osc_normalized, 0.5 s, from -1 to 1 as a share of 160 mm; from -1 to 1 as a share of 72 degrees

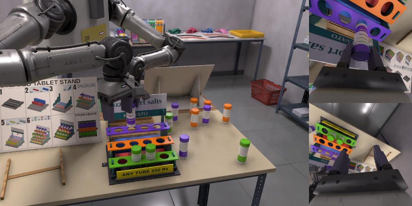R 342 -360 360, 0 0 -100, -39 -92 0, 60. L 263 -64 241, -11 13 -99, -73 -68 -1, 40. Base. Camera 619 -957 695, -25 87 -42, 96 28 2

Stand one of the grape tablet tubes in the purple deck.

[0.000, 0.000, 0.000, 0.000, 0.000, 0.000, -0.28, 0.002, 0.007, -0.140, -0.006, 0.002, 0.005, 0.28, 0.000, 0.000, 0.000]
